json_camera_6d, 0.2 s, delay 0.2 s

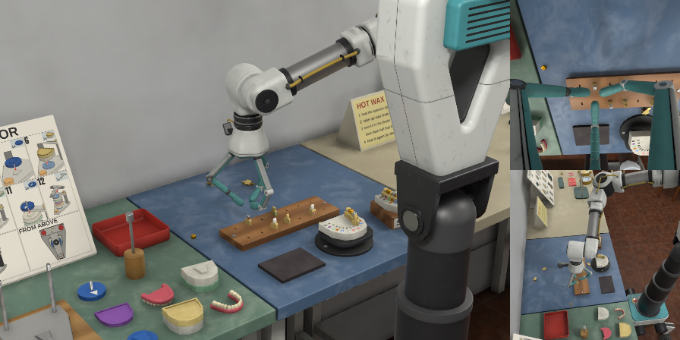R -13 93 1776, 1 91 42, 100 -3 5, 19, tips 0 -16 169, 13 8 168, -14 8 168. Base. Camera 869, -1 -91 -42
{"arm": {"position": [-0.013, 0.093, 1.776], "rotation": [-0.057, -0.419, 0.906, 0.998, -0.029, 0.050], "gripper": 0.019, "thumb": [0.000, -0.016, 0.169], "index": [0.013, 0.008, 0.168], "middle": [-0.014, 0.008, 0.168]}, "base": [0.000, 0.000, 0.000]}

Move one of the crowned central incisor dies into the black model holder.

{"arm": {"position": [-0.013, 0.093, 1.776], "rotation": [-0.057, -0.419, 0.906, 0.998, -0.029, 0.050], "gripper": 0.172, "thumb": [0.000, -0.091, 0.201], "index": [0.082, 0.048, 0.200], "middle": [-0.082, 0.047, 0.200]}, "base": [0.000, 0.000, 0.000]}
